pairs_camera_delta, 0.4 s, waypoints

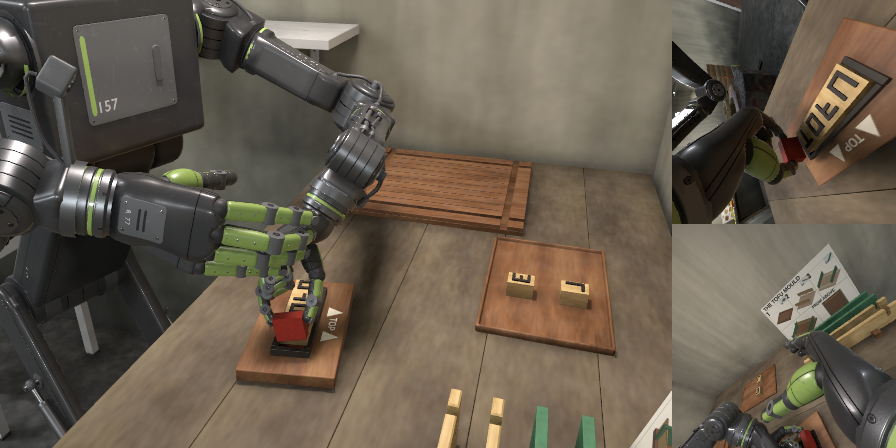R -70 -23 596, 67 -11 74, 71 40 -58, 96, tips 15 -12 123, 21 106 124, 4 106 125, -13 107 122, -28 104 102. L -61 119 811, 6 98 -20, 97 -10 -21, 21, tips 15 -22 124, 15 -71 125, 6 -45 62, -10 -43 56, -22 -42 50. Base. Camera 538, 0 -90 -44

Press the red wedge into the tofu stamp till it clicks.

R: position x=+0 y=+0 z=+0 rotation rx=-0.1 ry=+0.0 rz=+0.0 | L: position x=+0 y=+6 z=+9 rotation rx=-0.2 ry=+0.1 rz=+0.1 grip=-15 thumb thumb_x=+1 thumb_y=-20 thumb_z=-5 index index_x=+3 index_y=+19 index_z=-5 middle middle_x=+0 middle_y=+0 middle_z=+0 ring ring_x=+0 ring_y=+0 ring_z=+0 little little_x=+1 little_y=+1 little_z=+0 | base forward=+0 left=+0 turn_left=+0.0
